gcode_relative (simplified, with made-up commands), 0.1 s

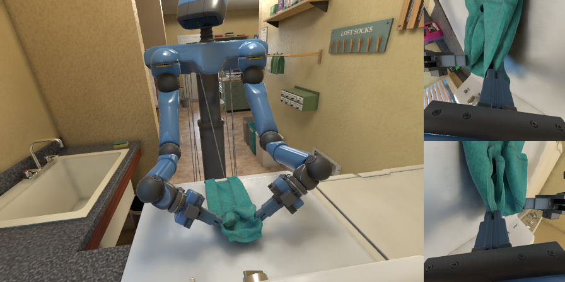R 667 -71 1012, 11 80 -58, -43 57 70, 3. L 670 66 1014, 10 -81 -58, 44 56 -70, 3. Base. Camera 1113 -103 1478, -91 7 -40, 11 99 -7

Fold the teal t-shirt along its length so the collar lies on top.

T1 G91 G1 X5.4 Y0.4 Z-4.2 A-2.4 B2.6 C-1.8 S1.0
T2 G91 G1 X5.4 Y-0.2 Z-4.8 A2.3 B2.4 C1.8 S0.4
